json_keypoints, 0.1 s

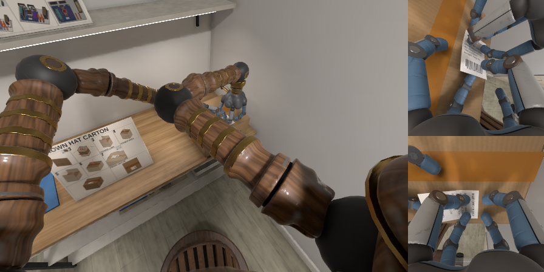R 738 -290 193, 0 1 -100, -39 -92 -1, 42, tips 0 -30 179, 30 0 179, -1 31 179, -30 0 179. L 703 -192 204, -5 -80 -60, 10 -60 79, 21, tips 0 27 178, 84 0 179, 0 -13 178, -85 0 179. Base. Camera 112 -13 850, 61 -11 -78, -18 -98 0
{"right": {"points": [737.6, -290.9, 312.9, 749.4, -261.5, 193.2, 725.7, -318.2, 192.7], "thumb": [0.0, -30.1, 178.6], "index": [30.4, 0.0, 178.6], "middle": [-0.8, 31.0, 178.6], "ring": [-30.3, 0.0, 178.7]}, "left": {"points": [709.0, -96.1, 276.1, 705.2, -204.5, 220.8, 701.0, -180.0, 188.2], "thumb": [0.0, 27.5, 177.5], "index": [84.5, 0.2, 179.0], "middle": [-0.3, -13.0, 178.1], "ring": [-84.7, 0.2, 178.7]}, "base": [0.0, 0.0, 0.000]}

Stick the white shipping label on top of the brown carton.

{"right": {"points": [737.3, -290.9, 307.9, 750.0, -260.0, 188.1, 724.6, -320.5, 187.7], "thumb": [0.0, -33.2, 179.6], "index": [30.3, 0.0, 178.7], "middle": [-1.6, 32.2, 179.8], "ring": [-31.4, 0.7, 180.6]}, "left": {"points": [708.7, -95.7, 274.1, 705.0, -205.1, 220.3, 700.4, -178.5, 184.9], "thumb": [0.0, 28.8, 178.9], "index": [84.7, 0.2, 179.0], "middle": [-2.3, -15.0, 180.1], "ring": [-84.3, 0.2, 178.7]}, "base": [0.0, 0.1, 0.000]}
